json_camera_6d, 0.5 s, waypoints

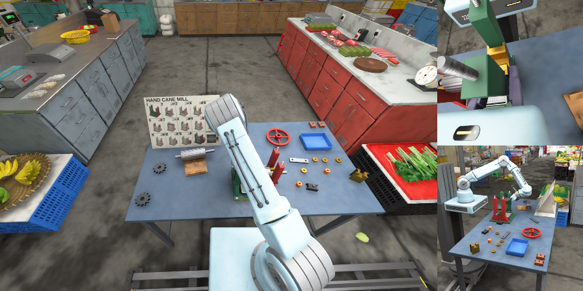R 70 78 753, 3 98 -21, -100 3 -2, 32. Base. Head 0 49. Camera 779, 0 -65 -76
{"arm": {"position": [0.070, 0.078, 0.753], "rotation": [0.014, -0.208, -0.978, -0.999, 0.027, -0.020], "gripper": 0.032}, "base": [0.000, 0.000, 0.000], "head": [-0.002, 0.860]}

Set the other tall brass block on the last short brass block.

{"arm": {"position": [0.069, 0.079, 0.754], "rotation": [0.012, -0.205, -0.979, -0.999, 0.028, -0.019], "gripper": 0.036}, "base": [0.000, 0.000, 0.000], "head": [-0.003, 0.860]}
